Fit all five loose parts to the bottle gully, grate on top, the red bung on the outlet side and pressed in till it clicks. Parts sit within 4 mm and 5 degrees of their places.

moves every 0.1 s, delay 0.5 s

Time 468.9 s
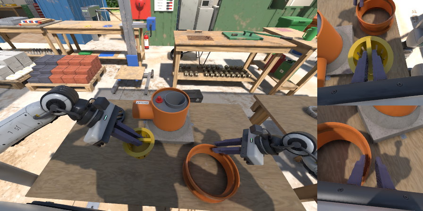C545 R566630311449580532553500585004e622581218 L485591306564577498498500400011e381570272

L529482542
R500499500 L529488544
R500495500 L530493546501499500500
R500488500 L530497546
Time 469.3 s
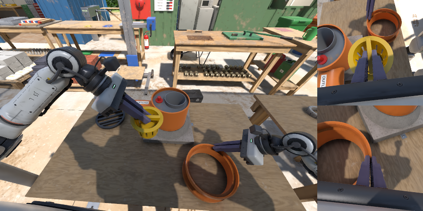C545 R566630311449580532553500585004e622581218 L494577318564577498497499400011e396567291

R500478500 L530501546
R500471500 L529505545
R500474500 L525510539
R500482499 L519513531501499500500
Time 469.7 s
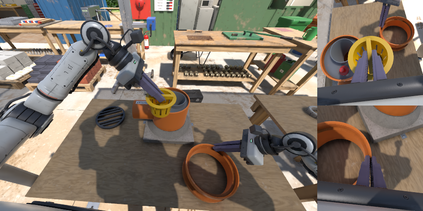C545 R566629311449580532553500585004e622581218 L507571337563578498498499400011e414561303

R500491500 L511512519
L505510509
R499499499 L501507504
hold
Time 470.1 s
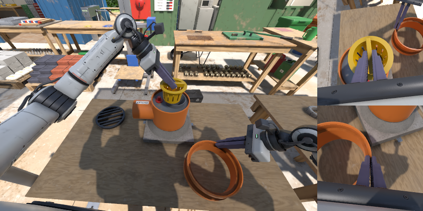C545 R566619311450580532553499585004e624577219 L521574357563578498498499400011e430554309

R500498499498500502500
hold
R500499500
hold
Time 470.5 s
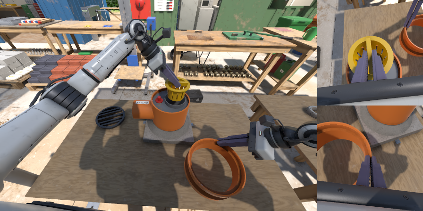C545 R566618312450580533553499585004e625576219 L523577361563578499498500400011e435553310

L500503500
L500507500
L500513499500500499500
L499517499
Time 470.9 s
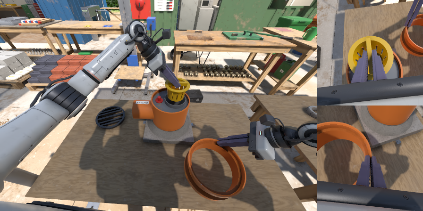C545 R566617312449580532553500585004e625576220 L523577361563578499499500400011e435554310

L499523499499500499500
L500525499
L500525500500500499500
L500523500e500515495
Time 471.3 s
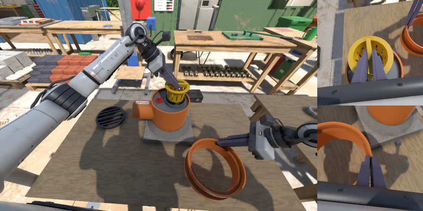C545 R566617312449580532553500585004e625576220 L523581361564577499499500400011e434556309

L500518500
L500513499
L500508499
L500505500
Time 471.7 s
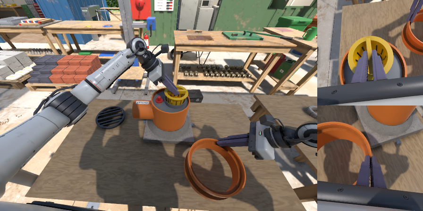C545 R566617312449580532553500585004e625576220 L523591361564576498498499400011e433561308

hold
L500501500
hold
hold
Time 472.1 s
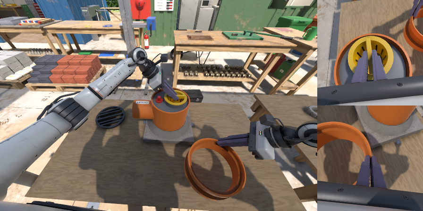C545 R566617312449580532553500585004e625576220 L523597361565576498498499400011e433565306

R500492499498501501500 L500501500500500500515
R501483499498503501500
R503469499499506501500e505491499
R504458499499508502500
R503451501499509502500
R502447505499510501500 L500500500
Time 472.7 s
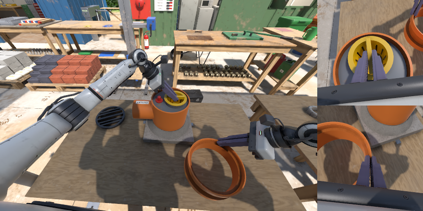C545 R566617312449580532554500584004e625576220 L523598361564577498499499400011e433565306

R499445509499511501500 L500495500
R496447513499511501500 L499489500
R492451520499511502500 L498481500
R488455527500511502500 L495475501500499500500
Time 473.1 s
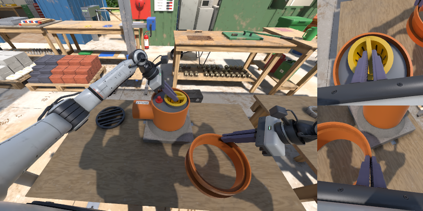C545 R568603311452580536562501579004e628571221 L523598361564577499499499400013e433565306

R484462535500512502500 L485475502500498500500
R480470540500512502500e475494557 L473479503500498501500
R476480544500512502500 L460488505500497501500
R475489547500512502500 L452496506499496501500
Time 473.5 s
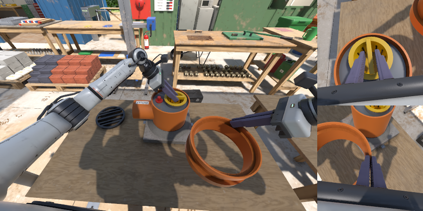C545 R567577317460580544575502566004e628565236 L523594361564577499499499400026e433563307

R474497547500512502500 L447501506499495501500
R474503547500512502500 L446504507500495502500
R474508546500512502500 L446507506500496502500e471504488
R474511544501511503500 L446509507499496502500
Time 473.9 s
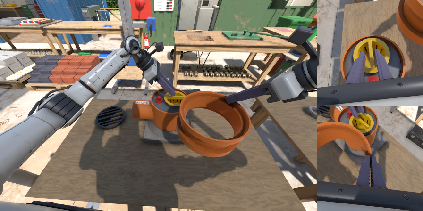C545 R558565334468581550586502551004e618561261 L512585363563577501502500400026e425560307

R478514537501509503500 L446511507499495502500
R483514528500507502500 L447512506500495502500
R490512517500504502500 L448515506500496502500
R495508508 L448517506500495502500
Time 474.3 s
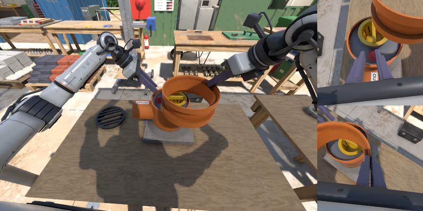C545 R547566355479581555594502533004e603558277 L488586366561579506510499400026e410561302

L450520506500495502500
R500500499500500502500 L451523506500495502500
L452527506499495502500
R500499500501500502500 L454530506500495502500
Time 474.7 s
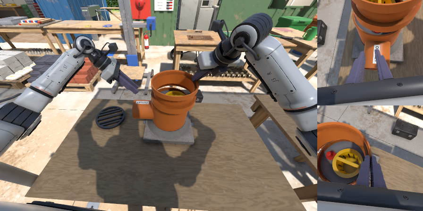C545 R539572367485581557597502522004e593558283 L467591368559580509516499401026e399561296

L459534505500495502500
L463538504500495502500
L470543504500495502500
L476546504500495502500
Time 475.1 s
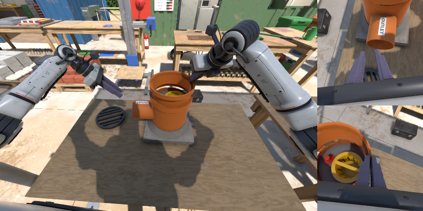C545 R539574368485580557598503522004e593559283 L442602372556582513525499403026e392562290

L485544502500497502500
L492538501500497501500
L496527501500498501500
L499515500
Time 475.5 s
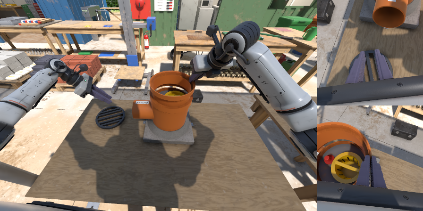C545 R539574369484580558598503522004e594560283 L427616373554583517531500405026e390565287

L500506500
hold
hold
hold
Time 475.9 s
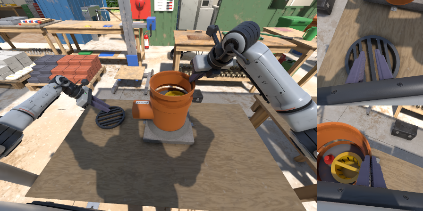C545 R539574369484580558598503522004e594560283 L421635374551584519536499407026e394569287

hold
hold
R500500499
R499501499
R499502499
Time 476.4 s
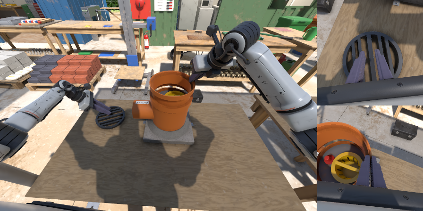C545 R539574369484580558598503522004e593560283 L421637374551584519536500407026e394570287

R499503499
R500503499
R500503499
R500503499
R500504499
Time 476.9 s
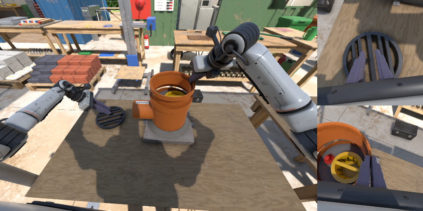C545 R539575368484580558598503522004e594560282 L421637374551584519536500407026e394570287

R500503500
R500503500
R500503499
R499504499
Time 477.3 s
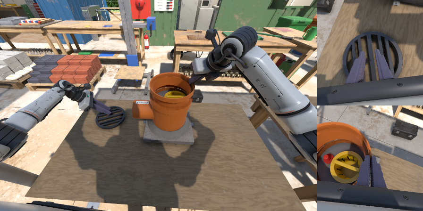C545 R539577368484580558598503522004e594561282 L421637374551584519536500407026e394570287

R499503500
R500503500
R500503499
R500503499
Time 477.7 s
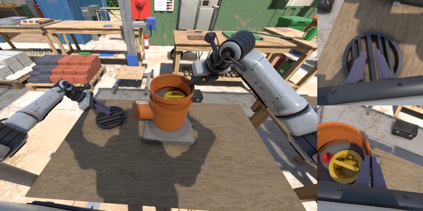C545 R539580368484580558598503522004e594562281 L421637374551584519536500407026e394570287

R500503499
R500503499
hold
hold
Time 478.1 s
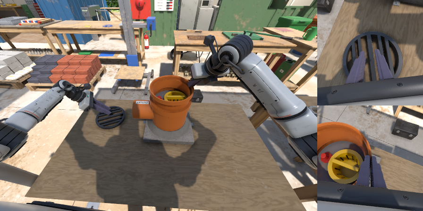C545 R539581368484580558598503522004e594563281 L421637374551584519536500407026e394570287

R500499500
hold
hold
hold
hold
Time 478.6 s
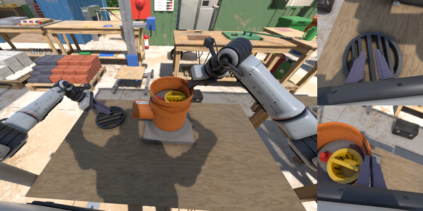C545 R539582368484580558598503522004e595564280 L421637374551584519536500407026e394570287

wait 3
R500500500500500500517 L500507500
L500515499
L500523499
L500526500
L500521500
R500500500 L500512500501500500474
R499498500 L500505500
R499495499
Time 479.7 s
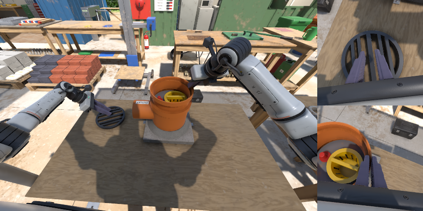C545 R539582368484580558598503522021e594564281 L421643374551584519536500407026e396571288

R501487498
R503479495
R508473489
R513472481501500500540
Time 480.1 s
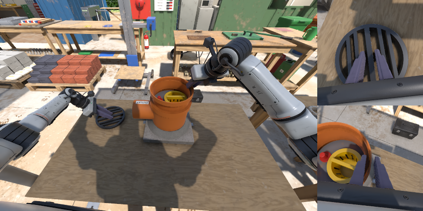C545 R539582368484580558598503522021e594564281 L421649374551584520535500406024e399573289

R518473472501500500540 L500500500
R523477465501500499540 L500499500
R527482460501500499540 L500495500
R529487457501500499540e533496473 L500488500
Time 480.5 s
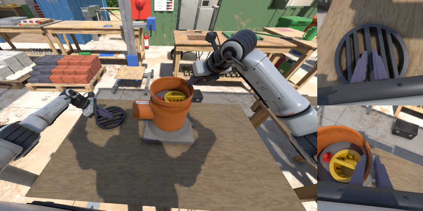C545 R540575367484580558598503522021e596560281 L421649374551584520535500406013e399573289

R530491455500500500540e537492467 L499478500
R530494454500500500540 L499471500500500500500
R530497455500500499540 L500475500
R528500457500500499527 L501483500
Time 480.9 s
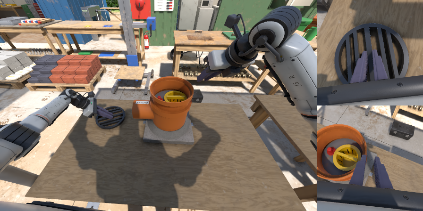C545 R549564353485578560598502522032e607558275 L421649374551584520535500406013e399573289

R524502462500500500500 L500492500
R520503469500500500500
R514504479
R508503488
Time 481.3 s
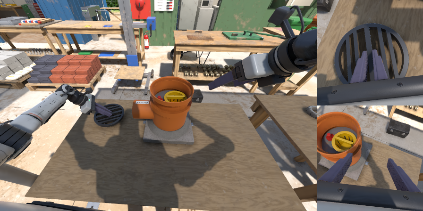C545 R562560334485577562598501522111e622556258 L421640374551584520536501407013e394570287

hold
R501500499
hold
hold
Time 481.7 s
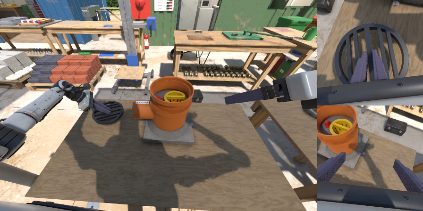C545 R572561318486577563598500522128e631554241 L421637374551584520535500406013e393570287

hold
L501494500
L501486500500501500500
L502474500500502500500
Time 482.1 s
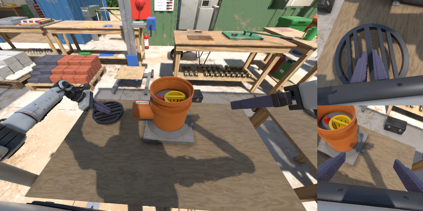C545 R573561317486577562598500522128e632553238 L421637374551584520535500406013e393570287

L504463499500503500500
L508453499500504500500
L510448498500505499500
L515448498500505499500
L520449497500505499500
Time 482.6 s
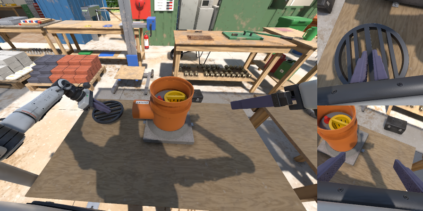C545 R573561317486577562598500522128e632553239 L421633374551584519535500406013e392568287

L525451497500505500500
L528453496500504500500
L533457495500504499500
L537460495500505499500
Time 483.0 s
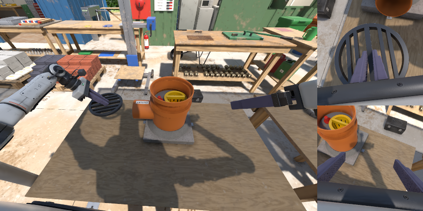C545 R573561317486577562598500522128e632553239 L426609374552584515528500404013e389561288

L541464495500505499500
L544467495500505499500
L546472494500505499500
L548475494500505500500
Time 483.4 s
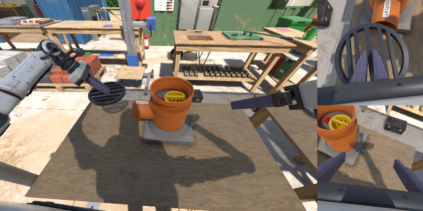C545 R573561317486577562598500522128e631553239 L436591372553584513522500403013e391555293

L550480494500504500500e527495516
L552483494500504499500
L553487493500505499500
L553491493500505499500
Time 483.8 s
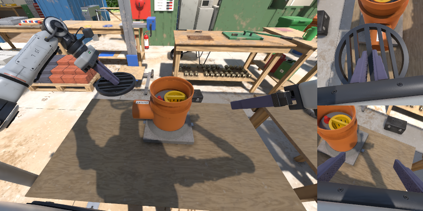C545 R573561317486577562598500522128e631553239 L458574369554583508514500401013e399550299

L553496493501504499500
L553501493501504499500
L551507493500505500500
L547512494500504500500
